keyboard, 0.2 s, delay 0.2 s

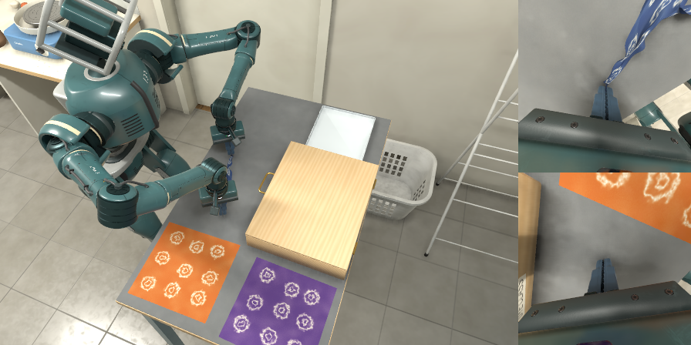R -169 1068 669, 0 100 0, -97 0 -22, 2. L -154 1070 925, 0 100 2, -98 0 -22, 2. Base. Camera 1091, -4 79 61, 100 5 0

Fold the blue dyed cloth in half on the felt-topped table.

R> d1 w7 L> a1 f1 s7 x1
